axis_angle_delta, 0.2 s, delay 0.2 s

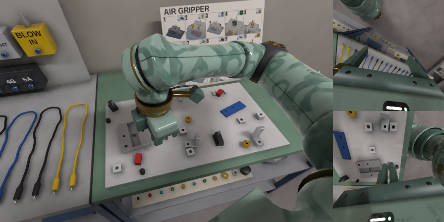R 359 -120 966, 1 1 -100, -100 3 -1, 7. L 268 411 1123, 0 0 -100, 0 100 0, 110. Base. Head -29 49. Camera 156 -37 1317, 58 -32 -75, -48 -88 0

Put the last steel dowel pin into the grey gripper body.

right position: -1.5 -10.2 0.9; rotation: -0.28 0.23 -0.93 1.3; gripper: 0.0
left position: 0.0 0.0 0.0; rotation: 0.96 -0.28 -0.01 0.1
base: 0.0 0.0 0.0
